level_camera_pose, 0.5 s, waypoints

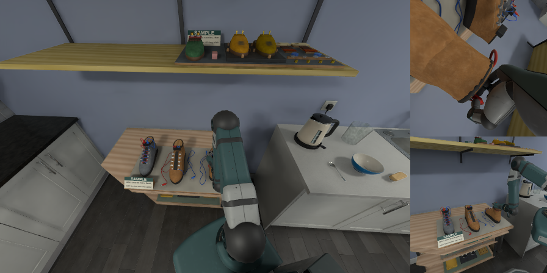R 82 706 594, 51 10 86, -86 -6 51, 5, tips 18 32 107, 19 57 109, 7 45 63. Base. Head -25 44. Camera 900, 0 69 73, 100 0 0
R520676398551510586414494551005t500500500i500500500m500500500 B500500500 E500500

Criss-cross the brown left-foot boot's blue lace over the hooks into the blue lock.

R520676398551510586414494552011t499496500i499508499m500499510
